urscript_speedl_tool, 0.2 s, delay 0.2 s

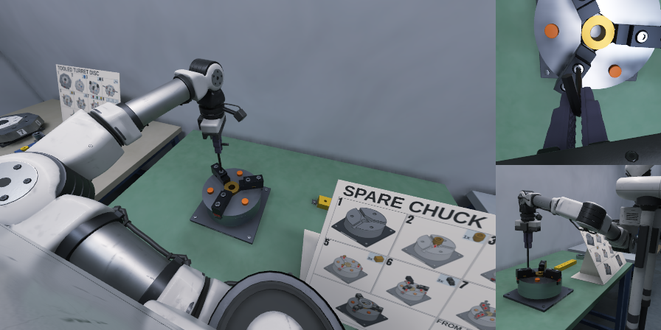R -99 346 439, 0 100 -1, -8 -1 -100, 8. Base. Camera 613, 0 70 72, 100 0 0

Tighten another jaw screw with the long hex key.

speedl(in_tool([0.000, -0.001, 0.012, 0.00, 0.00, 0.00]), a=5)
rq_move(255)
set_base([0.000, 0.000, 0.00])
